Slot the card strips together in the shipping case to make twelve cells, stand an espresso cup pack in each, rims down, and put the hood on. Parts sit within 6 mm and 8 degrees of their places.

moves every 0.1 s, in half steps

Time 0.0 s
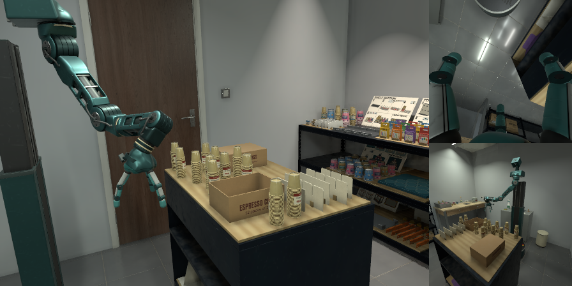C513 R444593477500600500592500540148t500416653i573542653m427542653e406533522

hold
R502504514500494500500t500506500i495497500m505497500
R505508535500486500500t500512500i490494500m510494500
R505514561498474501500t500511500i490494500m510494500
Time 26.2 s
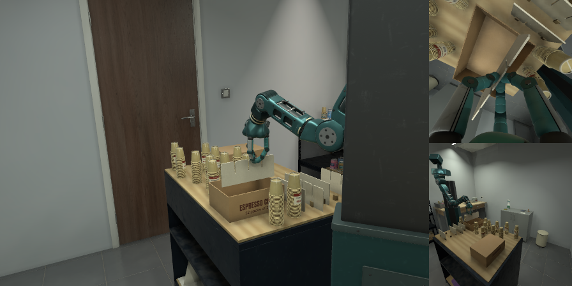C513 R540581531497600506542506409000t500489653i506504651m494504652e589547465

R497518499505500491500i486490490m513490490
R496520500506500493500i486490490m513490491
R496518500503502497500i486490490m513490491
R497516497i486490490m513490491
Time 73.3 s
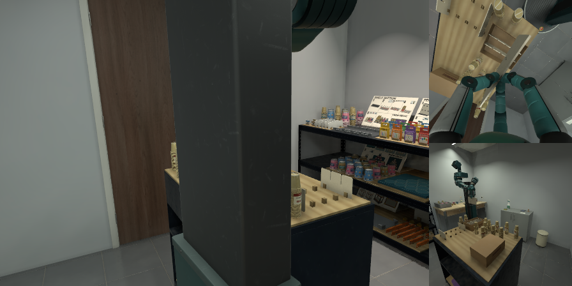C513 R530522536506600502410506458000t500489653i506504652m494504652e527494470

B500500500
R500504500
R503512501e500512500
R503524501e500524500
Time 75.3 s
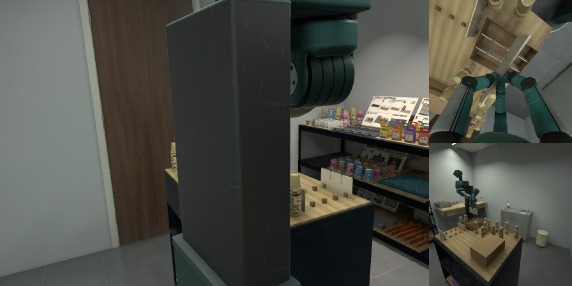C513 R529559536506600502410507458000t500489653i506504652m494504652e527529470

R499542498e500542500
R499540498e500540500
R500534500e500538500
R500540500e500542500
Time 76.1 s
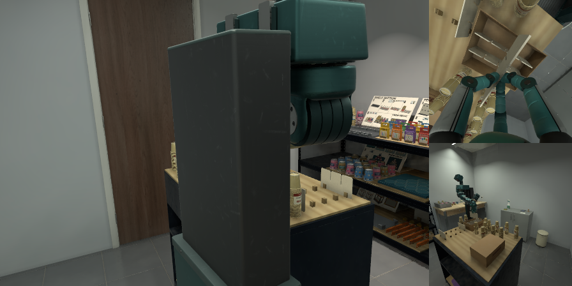C513 R529575536506600502410507458000t500489653i506504652m494504652e527547470

R500534500e501538502
R500526500e499530503
R500516500
hold
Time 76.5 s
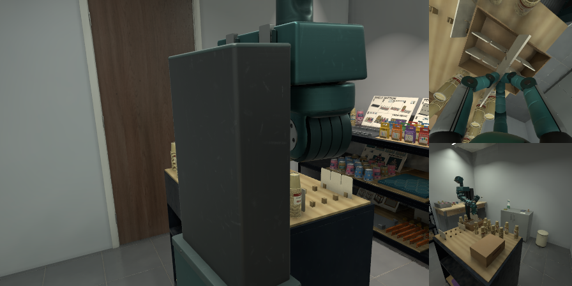C513 R529581536506600502410507458000t500489653i506504652m494504652e527553470

hold
R501502497
hold
hold
R500496500
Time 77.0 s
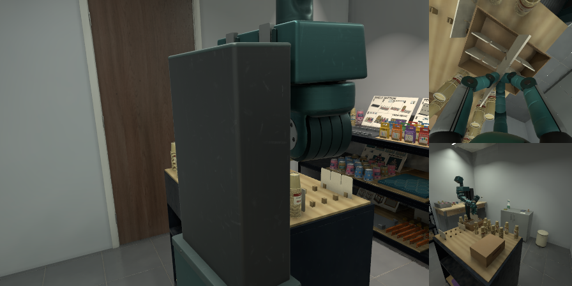C513 R529581536506600502410507458000t500489653i506504652m494504652e527553470

R500494500501502502500
hold
R502502499
hold
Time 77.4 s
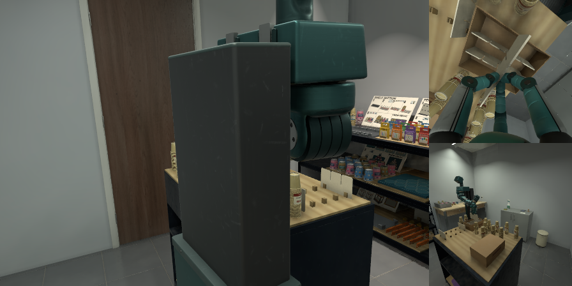C513 R529580536505600503409506459000t500489653i506504652m494504652e527553470

hold
hold
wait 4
R500508500500498500500
R500514500
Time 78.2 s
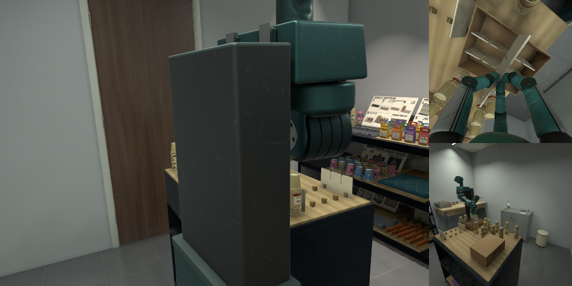C513 R529582536505600503409506458000t500489653i506504652m494504652e527553470

R498518501502498499500
R498514501502498499500
R499510498
hold
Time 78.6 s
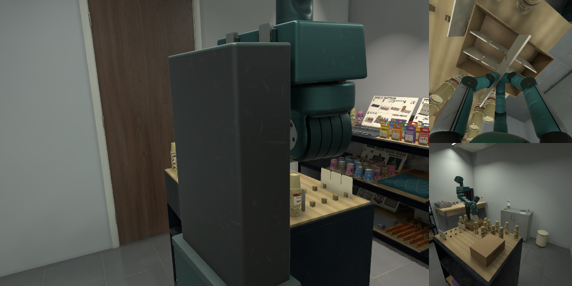C513 R529584536506600503410507457000t500489653i506504652m494504652e527556469

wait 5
R500502500
R500506500503500501500
R500510500
R500510500
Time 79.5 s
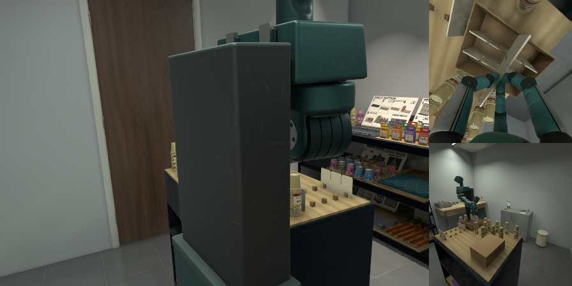C513 R529585536505600505410507457000t500489653i506504652m494504652e527557469

R500510500
R500510500
R500508500
R500508500
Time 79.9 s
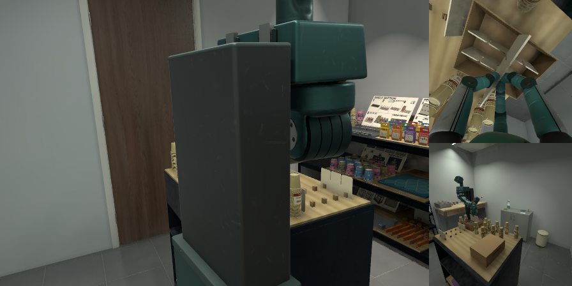C513 R529587536505600504410507457000t500489653i506504652m494504652e527558468

R500514500
R500520500
R500526500
R500530500
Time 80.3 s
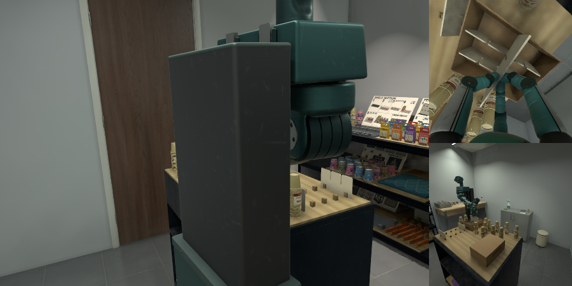C513 R529591536505600505410507457000t500489653i506504652m494504652e527560468

R500532500
R500530500
R500530500
R499532498
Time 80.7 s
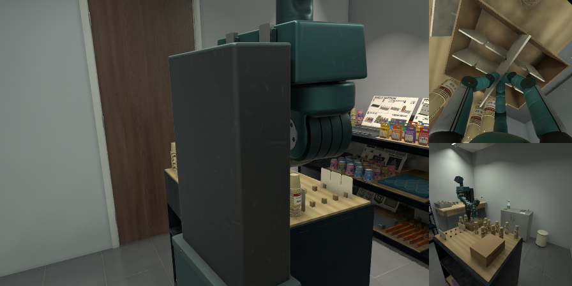C513 R529598536505600504410507457000t500489653i506504652m494504652e528563466

R500532500
R500530500
R500528500
R500524500
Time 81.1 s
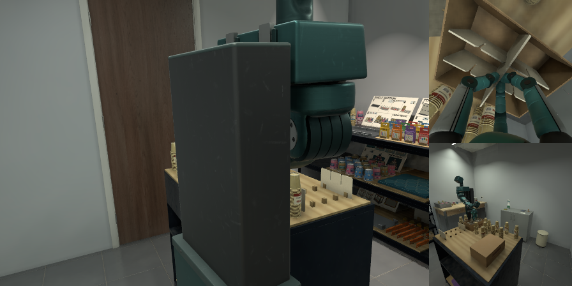C513 R529604536505600504410507457000t500489653i506504652m494504652e528566465

R500518500
R500514500
R500512500
R500512500
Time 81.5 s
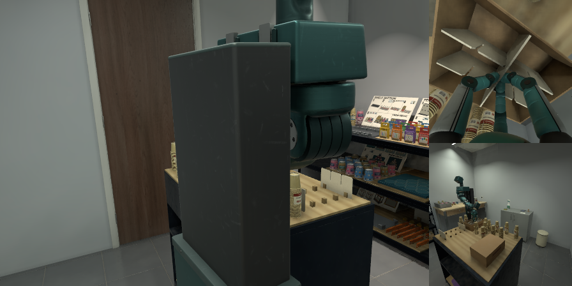C513 R529607536505600504410507457000t500489653i506504652m494504652e528567465

hold
hold
hold
Rt500507496i492495495m508495495
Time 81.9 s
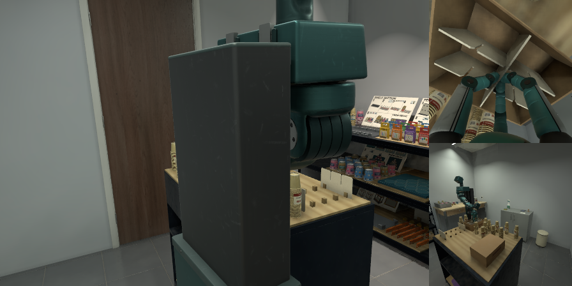C513 R529608536505600505410507457000t500489653i506504652m494504652e528567465

Rt500501500i499500500m501500500
Rt500499500i501500500m499500500
Rt500499500i501501500m499501500
Rt500498499i502501499m498501499
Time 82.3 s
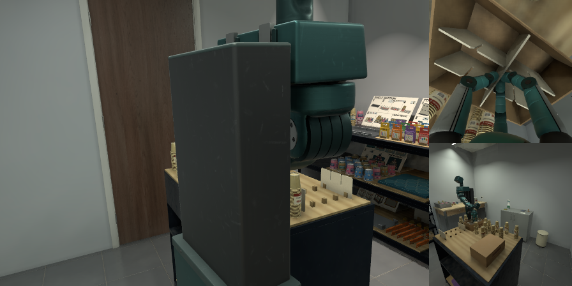C513 R529608536505600505410507457004t500487653i508504652m492504652e528567464

Rt500498499i502501499m498501499
Rt500498500i503502500m497502500
Rt500499500i502501500m498501500
Rt500501500i502501500m498501500
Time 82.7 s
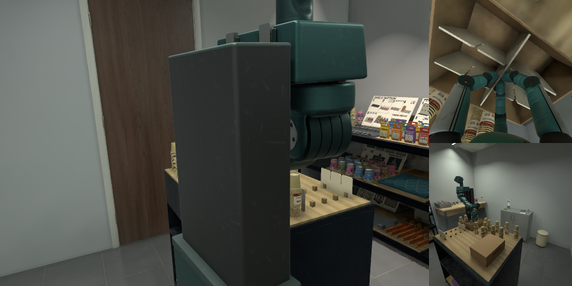C513 R529608536505600505410507457009t500485653i510506652m490506652e528567464

hold
Rt500501500
hold
hold
R499494498t500495500i505503501m495503501
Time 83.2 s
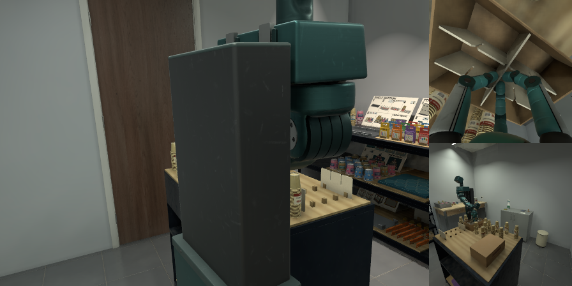C513 R529608536505600504410507457010t500486653i511506652m489506652e528567465

R499488498i506503501
R500486500m495503501
R500486500
R502486499
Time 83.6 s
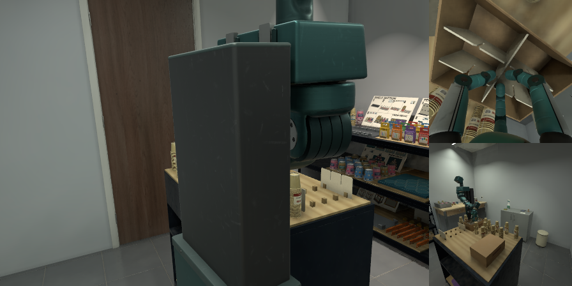C513 R529606536505600505410507457021t500481653i516509652m484509653e528567465

R502486499
hold
hold
hold
R513490501t500497500i503502500m497501500
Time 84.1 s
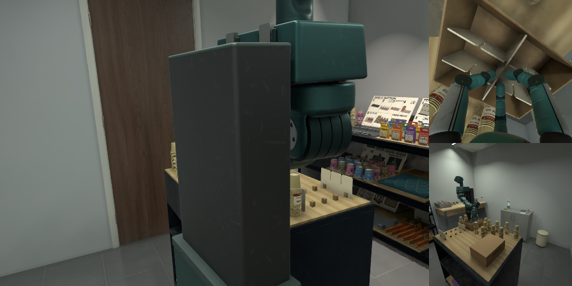C513 R529604536505600504410507457022t500481653i517510653m483510653e528566465

R531480502
R563480503498500501500
R591484504
R608486503
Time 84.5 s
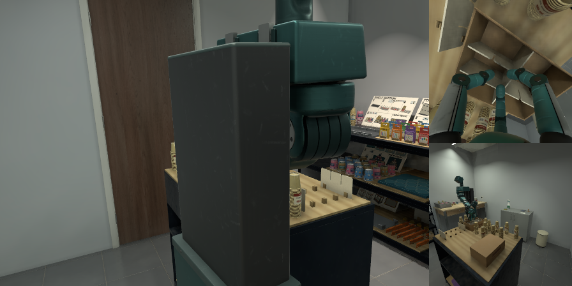C513 R540600536505600504410506457028t500478653i519511653m481511653e535567466

R611486504500502500500
R608486503
R602486503
R589490502
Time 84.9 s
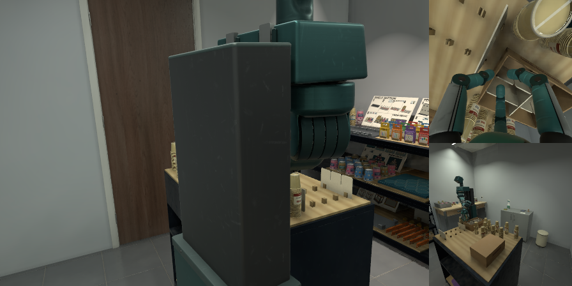C513 R563598537505600503409506458028t500478653i520511653m481511653e547568467

R571492503
R545504502497500499500
R522512501
R506512499500500500500
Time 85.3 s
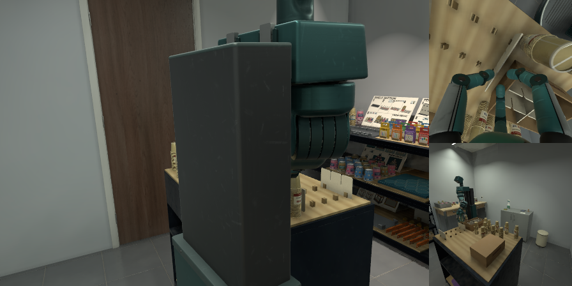C513 R574598537505600502410505458028t500478653i520511653m481511653e553567468

hold
hold
hold
hold
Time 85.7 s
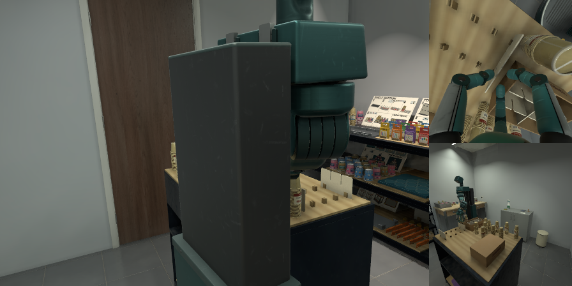C513 R574599537505600503409506458028t500478653i520511653m481511653e553568467

R500516500499502498500
R499534498t500503500i497498500m503498500
R499542498t500502499i498499499m503498499
R500538500t500506498i492496497m508495497
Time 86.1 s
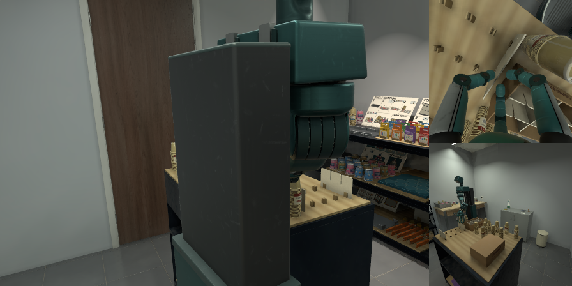C513 R574605537506600502409506459023t500480652i518510652m483510652e553570466

R502534499t500503500i497498500m502499500
R502528499t500504499i495497498m505497498
R500516500t500499501i501501501m499501501
Rt500502499i498499499m503498499
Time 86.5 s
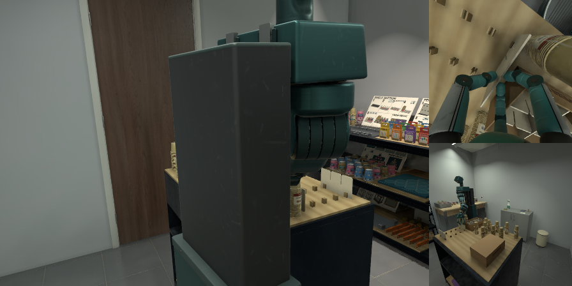C513 R574610537506600502409506459015t500483652i514508651m487508651e553572465

Rt500506498i493496497m508496497
Rt500500501i500500501m501500500
Rt500503499i496498498m504498498
Rt500496502i501501503m496502503
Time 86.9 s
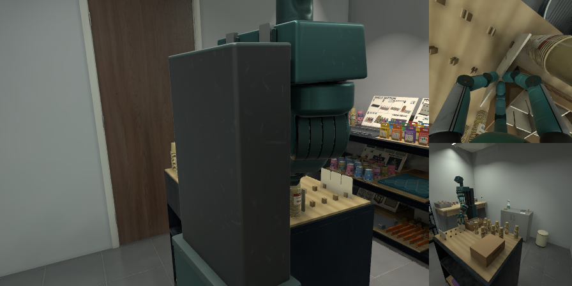C513 R574610537506600503409506459008t500486651i510506650m491505650e553572465

Ri499500502m496502502
hold
Ri497498501
Ri496498500
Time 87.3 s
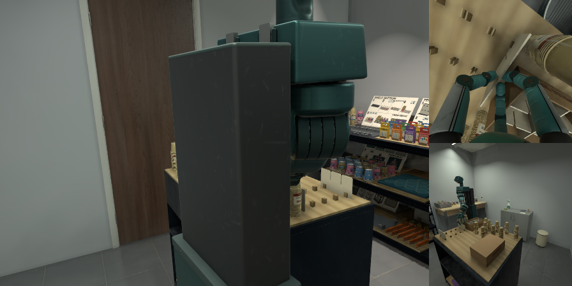C513 R574610537506600503409506459012t500483653i510506653m487508652e553572465

Ri495497500
Ri495497500
Rt500506498i494497496m506496497
Rt500503500i498499499m502499500
